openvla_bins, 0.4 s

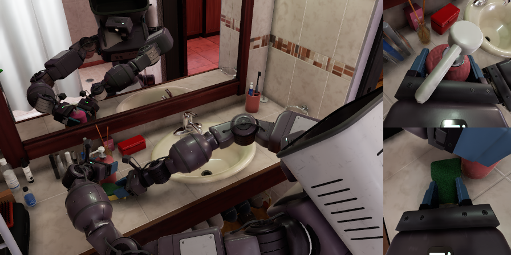R -269 231 1194, -88 40 24, -3 -56 82, 37. L -329 141 1225, 34 -15 93, 93 20 -31, 71. Camera 1699, -1 -82 -57

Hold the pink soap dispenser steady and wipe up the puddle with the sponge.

140 127 131 128 128 128 88 128 128 128 128 128 128 176
